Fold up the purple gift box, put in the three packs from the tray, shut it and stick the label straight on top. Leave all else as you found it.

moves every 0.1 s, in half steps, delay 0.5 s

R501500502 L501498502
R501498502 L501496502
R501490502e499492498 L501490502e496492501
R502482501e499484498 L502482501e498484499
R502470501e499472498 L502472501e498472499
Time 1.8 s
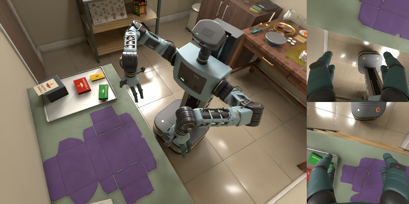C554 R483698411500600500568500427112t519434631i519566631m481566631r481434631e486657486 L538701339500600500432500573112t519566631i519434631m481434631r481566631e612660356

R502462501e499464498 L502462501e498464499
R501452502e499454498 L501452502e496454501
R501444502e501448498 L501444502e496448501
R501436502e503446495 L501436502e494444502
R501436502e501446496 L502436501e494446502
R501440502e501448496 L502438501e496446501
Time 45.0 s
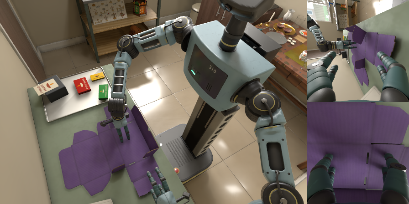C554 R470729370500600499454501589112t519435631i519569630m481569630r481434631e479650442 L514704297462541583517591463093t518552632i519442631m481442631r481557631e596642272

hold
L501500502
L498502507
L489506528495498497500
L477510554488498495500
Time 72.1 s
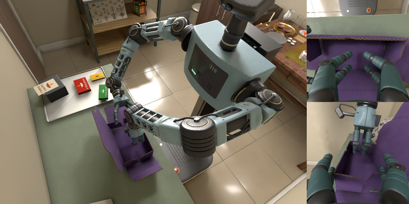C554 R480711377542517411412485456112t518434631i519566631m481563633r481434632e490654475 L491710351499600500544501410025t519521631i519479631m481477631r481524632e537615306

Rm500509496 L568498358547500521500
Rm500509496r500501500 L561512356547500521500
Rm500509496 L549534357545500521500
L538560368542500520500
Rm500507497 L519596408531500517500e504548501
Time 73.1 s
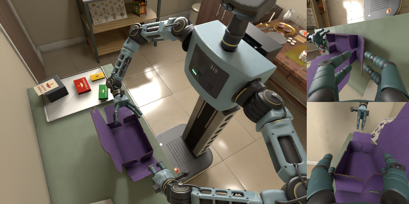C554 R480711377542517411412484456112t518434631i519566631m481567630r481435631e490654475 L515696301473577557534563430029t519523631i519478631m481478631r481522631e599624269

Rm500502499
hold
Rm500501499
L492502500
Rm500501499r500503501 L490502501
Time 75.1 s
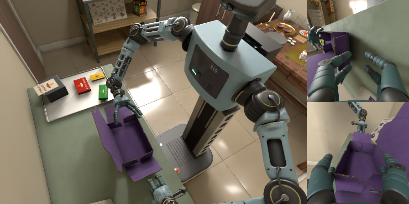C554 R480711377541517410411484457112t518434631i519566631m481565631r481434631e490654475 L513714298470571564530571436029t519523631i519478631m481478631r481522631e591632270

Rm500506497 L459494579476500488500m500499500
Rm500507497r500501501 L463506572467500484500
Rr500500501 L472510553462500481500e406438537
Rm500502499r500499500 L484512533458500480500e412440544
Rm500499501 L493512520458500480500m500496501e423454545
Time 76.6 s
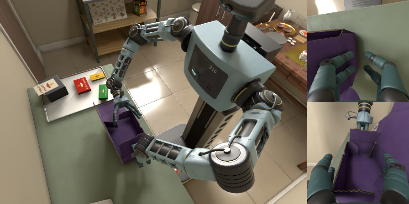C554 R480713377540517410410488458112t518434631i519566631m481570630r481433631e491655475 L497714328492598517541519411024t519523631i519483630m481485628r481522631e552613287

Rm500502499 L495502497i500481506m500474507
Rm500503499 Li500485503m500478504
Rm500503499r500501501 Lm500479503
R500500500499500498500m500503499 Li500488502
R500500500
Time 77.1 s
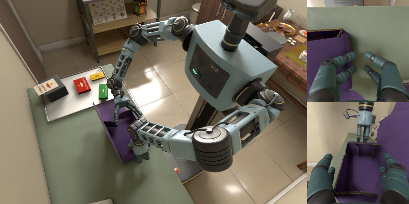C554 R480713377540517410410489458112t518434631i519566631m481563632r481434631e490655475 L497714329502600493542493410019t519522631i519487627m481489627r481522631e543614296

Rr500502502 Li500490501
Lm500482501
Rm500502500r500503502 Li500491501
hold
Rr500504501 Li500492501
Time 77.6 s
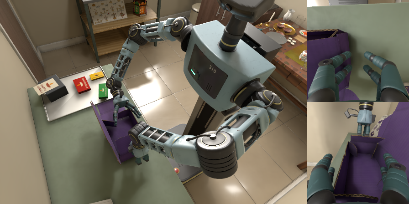C554 R479713377540517410410488458112t518434631i519566631m481565631r481433630e491654475 L496714328499600498543498410028t519522631i519477632m481478632r481522631e546613294

Li500493500m500483501
Rr500503500
Rm500499500 L507502496499498498500t500501500m500482500r500501500
L521500476501490496500
L538480455503486495500e548502452
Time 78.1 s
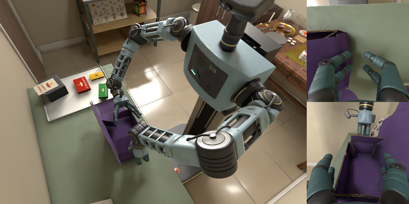C554 R479713377540517410410489458112t518434631i519566631m481567631r481433631e491654475 L496714328499600497543498410029t519522631i519476632m481478632r481522631e546613294

Rm500500499 L552446439i500501500m500488500e576484435
Rr500499500 L548410448i500506499m500496500
L530382480i500507499m500502500
L497390530m500510500
L464422578m500514500
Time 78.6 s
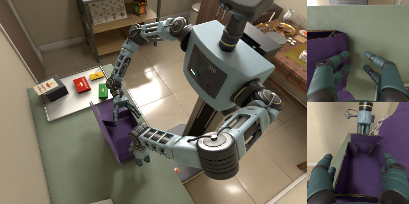C554 R479713377540517410410489458112t518434631i519566631m481566631r481435631e491654475 L497714327500600498545498411034t519522631i519472632m481472632r481522631e547612293

L442462610m500512499
Rm500499501 L430490626
L424502629m500504499e406510601
L425508631e413516610
L439506607
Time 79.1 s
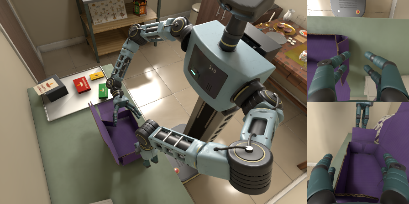C554 R479713377540517410410488458112t518434631i519566631m481567630r481434631e491654475 L504696320500600499549499413030t519523631i519476631m481465632r481523631e560605284

L466504567
hold
hold
L501500498
Rr500499500
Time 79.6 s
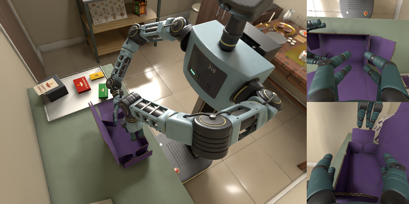C554 R479713377540517410410488458112t518434631i519566631m481566631r481434631e491654475 L488692349502600498549497413029t519523631i519477631m481477631r481523631e542605302

hold
L499526498500502500500t500512500i500489500m500489500r500512500
Rr500501500 L494570493501506502500t500524500i500477500m500477500r500524500
L492614492501508502500t500533500i500466500m500466500r500534500
L493636496i500471500m500471500r500528499
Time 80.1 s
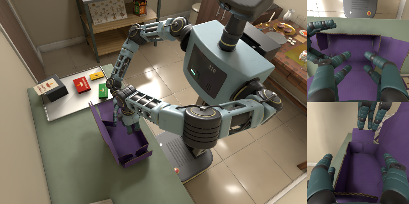C554 R479713377540517410410488458112t518434631i519566631m481566631r481434631e491654475 L485693354502600499549498413029t519523631i519477631m481477631r481523631e537606309

L499634498t500515499i500482499m500482499
L502620499501500502500
L504594499
L502564499
R505488503 L502542499t500501500r500501500
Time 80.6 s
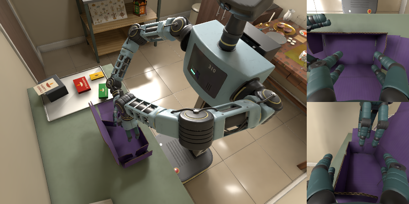C554 R479713377540517410410488458112t518434631i519566631m481566631r481434631e491654475 L484702354501600499547498412070t518545632i519458632m481458632r481542632e535612310

R507466511 L502530499
R498456540m500499501 L504524499
R474464581
R457482604501498498500t500488493i500512493m500512493r500488494 L504518499
R454492595502496493500t500475484i500525484m500525484r500475485
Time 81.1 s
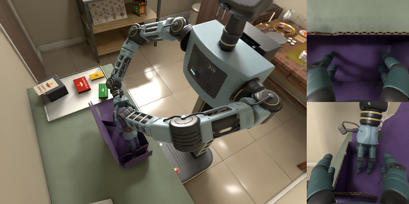C554 R479713377540517410410488458112t518434631i519566631m481566631r481434631e491654475 L483727354501600499546499411103t518560631i519440631m481440631r481559631e533628315

R465502565505490488500t500474483i500526483m500527482r500473483
R473514538510486483500
R480526511513480478500 L514518496m500499501
R485534489514480476500i500504497 L529518492
R491538473514478476500 L546518488t500499501
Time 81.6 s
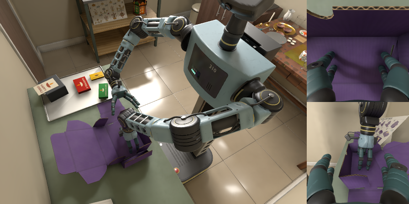C554 R475707391540518410410489458112t518427628i519571628m481571629r481429629e492648482 L483729354500600500546500411104t518561631i519440631m481440631r481560631e533630316

R497536464515480478500 L559518487i500501501
R502528467514482482500 L562516486i500503502m500504501
R503516479 L562516486t501498501i500505502m500506502
R502506491 L553516488t501497501i500507503m500508502
Lt501496501i500509503m500508503r500495502
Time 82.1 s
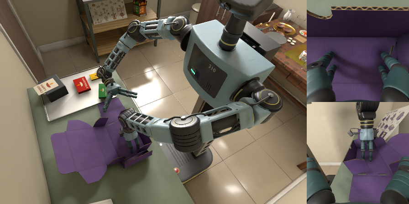C554 R470710397551517416414504448112t518406613i519594613m481594613r481406613e489650477 L484729354500600499546500411106t518560631i519438630m481438631r481560631e533629315

Lt501492502i500514504m500513504r500489503
Lt501490502i500517504m500516504r500486503
Lt500491502
Lt500493502i500515504m500514504r500489503
Lt500495501i500512503m500511503r500492502
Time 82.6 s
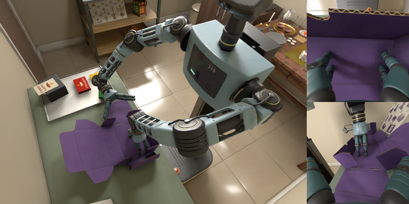C554 R470716392562516424422518440112t518406613i519595613m481594613r481406613e486657463 L494729351500600499546499411111t518562631i519435630m481434630r481561631e535624310

Lt501497501i500509502m500508502r500495501
R501500498 Lt501498501i500507502m500506502r500497501
R501500496 Lt501499500i500506501m500504501r500498500
Li500504501m500503501r500499500
Lt501500500
L510518497
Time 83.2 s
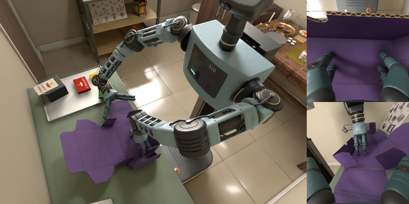C554 R470716392562517424422518440112t518406613i519595613m481594613r481406613e486656463 L495728351500600499545499411104t518559631i519438631m481438631r481558632e535623309

Li500503501r500500501
R499496496502500499500t500506504i500494504m500495504r500506504 Lm500502500
R486480485508504500500
R470460471517506502500m500495503
R456446460522508505500t500505503i500496503m500496503r500504503 Lm500502501
R456446451524508504500i500496503m500496503r500504503 Lr500501500
R477462438i500496503r500504503
R502482427509502502500i500498501m500497501r500502501 Li500503501
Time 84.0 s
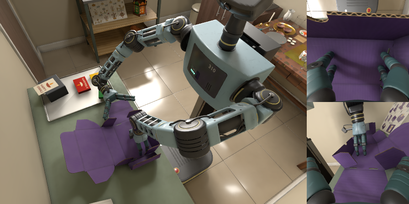C554 R470716392562517424422518440112t518407614i519594614m481594614r481407614e486657463 L495729351500600499545499411105t518560631i519438630m481438631r481559631e535624309

R520498433t500503502i500498501m500498501r500502501
R524506450t501500500i500500499m500499500r500500499
R524510475t500499500
R525512493
R521508503500502500500i500501500
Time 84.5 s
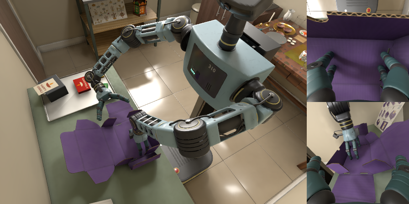C554 R462707384558528424419524447112t518415619i519586619m481587619r481414619e482650463 L495729351500600499545499411105t519560631i519438630m481438631r481559632e535624309

R520504505498502499500
R520496507496506499500r500499499
R529492507495508497500
R536488511493510496500
R542486512490512494500
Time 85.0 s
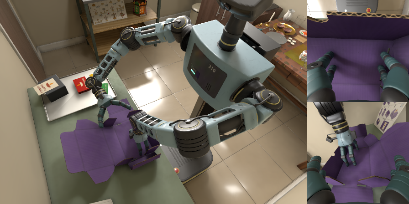C554 R466708374558529424419525447112t519415620i519584620m481585619r481416620e482651460 L495729351500600499545499411105t519560631i519438630m481438631r481559631e535623309

R545490513490512494500r500498499
R547494513490514494500
R547502515487514497500m500498501
R547508515486512502500
R543516516486508508500
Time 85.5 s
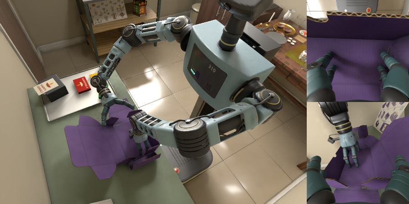C554 R470707376555527421416522450112t518415620i519585620m481586619r481417620e484650467 L495729351500600499545499411105t519560631i519438630m481438631r481559631e535623309

R538520513487506514500
R532524512487502520500
R527528509486500524500
R520532507486500526500
R513532503486500526500
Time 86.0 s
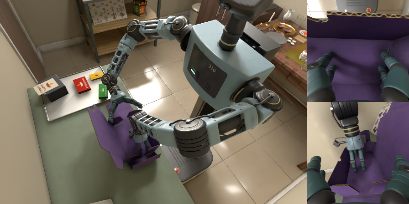C554 R479705378547520414412519456112t518415620i519585620m481585619r481415619e489649477 L495729351500600499545499411105t519560631i519438630m481438631r481559631e535624309

R507524502
R502514499496500507500m500501500
R502508499
hold
Rm500499500
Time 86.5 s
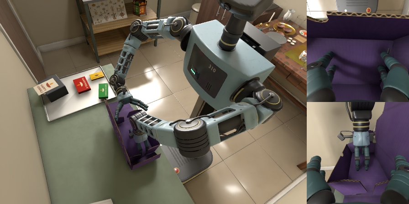C554 R486710381542517411410499457112t518415620i519585620m481584620r481415619e493652480 L495729351500600499545499411105t519560631i519438630m481438631r481559631e535624309

hold
hold
R499504496
R497504497t500503501i500497501m500498501r500502501
R495504497t500501500m500496503r500504503
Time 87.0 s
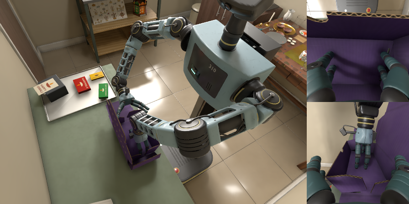C554 R487713381540517410410488458112t518415620i519585620m481586619r481415619e494653480 L495729351500600499545499411105t519560631i519438630m481438631r481559631e535624309

R495504497t500502501i500495503m500493504r500507504
R495504497t500503502i500494504m500491505r500509505
R494504500i500495503m500493504r500506504
R494504500t500503502i500496502m500494503r500506503
R494504500t500504502i500496502m500494504r500505503
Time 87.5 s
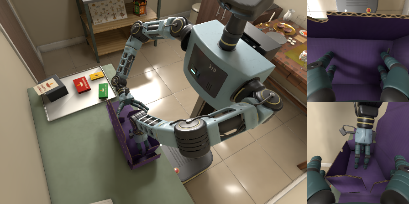C554 R486713381540517410410488458112t518416620i519584620m481583620r481416620e494653480 L495729351500600499545499411105t519560631i519438630m481438631r481559631e535624309

Rt500504502i500496502m500494503r500506503
R494506500t500505502i500495502m500493503r500506503
R494506500t500504502i500495502m500493503r500506503
R494504500i500497502m500495503r500504502
R494504500t500502501i500497502m500495503r500505502
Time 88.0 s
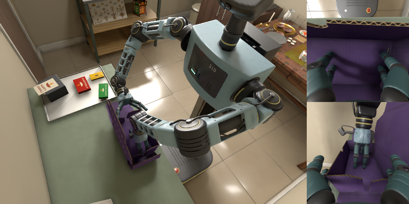C554 R485712381540517410410488458112t518420623i519577624m481576624r481424624e493653480 L495729351500600499545499411105t519560631i519438630m481438631r481559631e535624309

R494504500i500499501m500497502r500503502
R494506500t500501501i500498501m500496502r500504502
R494506500
R494504500t500502501i500498501m500497502r500504502
R492504500t500504502i500496502m500496502r500505502
